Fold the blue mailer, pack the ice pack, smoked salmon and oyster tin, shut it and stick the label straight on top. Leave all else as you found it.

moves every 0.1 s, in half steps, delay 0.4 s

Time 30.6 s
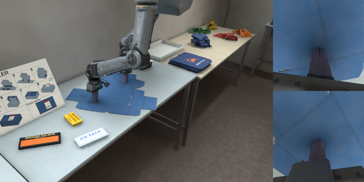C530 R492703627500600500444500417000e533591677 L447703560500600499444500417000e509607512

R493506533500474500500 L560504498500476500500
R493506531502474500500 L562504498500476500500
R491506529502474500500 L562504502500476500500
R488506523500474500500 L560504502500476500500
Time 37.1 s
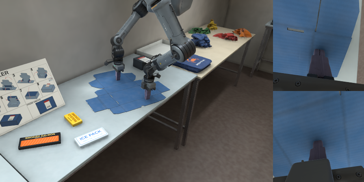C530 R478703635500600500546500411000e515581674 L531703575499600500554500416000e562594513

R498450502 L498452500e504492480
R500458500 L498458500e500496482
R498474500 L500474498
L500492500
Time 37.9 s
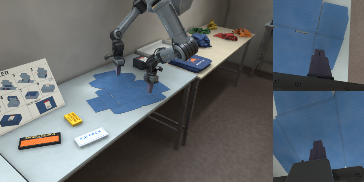C530 R478692635500600500546500411000e514576681 L533692577499600500555500417000e564592512

R527500491 L476498474500510498500
R554498481 L451496445500522498500
R569498470 L433494421500532500500
R575498469 L426494415500536500500
R577500467 L420492410500538500500
R574500463 L416492410500540500500
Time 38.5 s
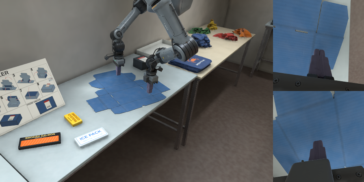C530 R480692635500600500546500411000e515576682 L531692575500600500553500415000e563592510

R569502452 L411494417500544500500
R561504446 L404494431500548500500e485500485
R554506437 L395494462500554500500
R547508430 L388494497500560500500
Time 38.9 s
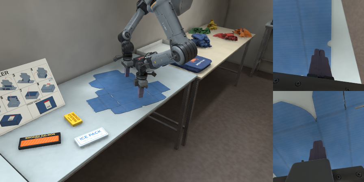C530 R496692628500600500546500411000e521578685 L515690556500600500528500404000e559589495

R537508427 L394496540500558500500
R527510424 L407500571500552500500
R524510422 L419502591500546500500
R520510420 L426500597500542500500
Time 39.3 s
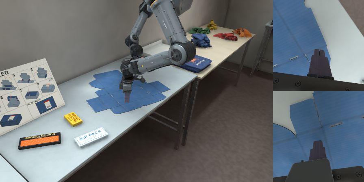C530 R511692616500600500546500411000e525584681 L494689541500600499491499400000e555590491

R520512420 L432500598500540498500
R517514425 L437500592500538498500
R513524447500498500500 L448500577500532500500
R507534471 L462500557500522500500
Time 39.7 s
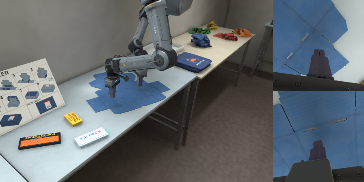C530 R518694599500600500546500411000e525591669 L472689555499600499452499412000e536601500

R503530488 L481502532502512500500
R502518496
R502510498 L500500498
hold
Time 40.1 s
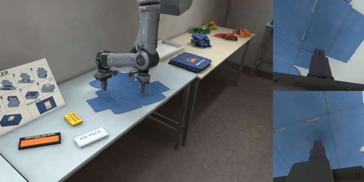C530 R521698584500600500546500411000e525596654 L458689574500600499429499429000e518607514

hold
hold
R507504507
R515506515
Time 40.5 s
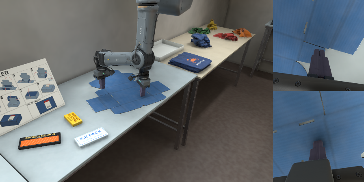C530 R522703582500600500547500412000e526597651 L456689578500600500426500433000e515608517

R527506529
R538506540
R544508544
R544508544
R548508549
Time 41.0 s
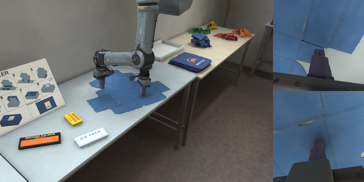C530 R523703583500600500547500411000e526597652 L455689578500600500426500433000e515608517

R549508551
R544506544
R537506538
R524506524
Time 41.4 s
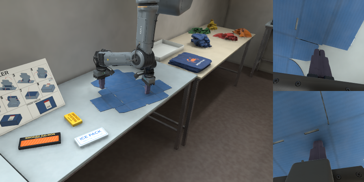C530 R532703592500600500547500412000e528596661 L455689578500600500426500433000e515608517

hold
hold
hold
R500478502 L500502502
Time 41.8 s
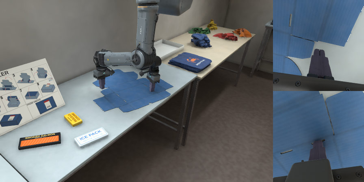C530 R540703600500600500547500412000e531594669 L455689578500600500426500433000e515608517

R498450504500506500500 L498504504500502500500
R494442522498526500500 L493504505500504500500
R494452544500548500500 L493506505500504500500
R496474562502560500500 L495506506500504500500
